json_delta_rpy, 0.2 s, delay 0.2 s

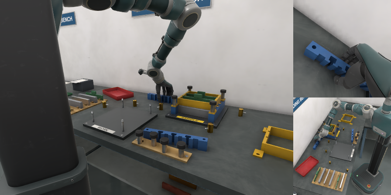R 423 -569 19, 1 0 -100, 48 -88 0, 39, tips 15 20 124, 21 73 126, 4 74 125, -12 75 122, -27 76 109. Base. Camera -444 -65 347, 86 -40 -30, -43 -90 -3

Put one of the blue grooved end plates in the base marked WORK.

{"arm": {"grip": 0.30, "thumb": {"thumb_x": 0.0, "thumb_y": 5.3, "thumb_z": 0.0}, "index": {"index_x": 0.0, "index_y": -6.2, "index_z": 0.0}, "middle": {"middle_x": 0.0, "middle_y": -5.2, "middle_z": 0.0}, "ring": {"ring_x": 0.0, "ring_y": -4.3, "ring_z": 0.0}, "little": {"little_x": -0.1, "little_y": -4.9, "little_z": 0.0}}}
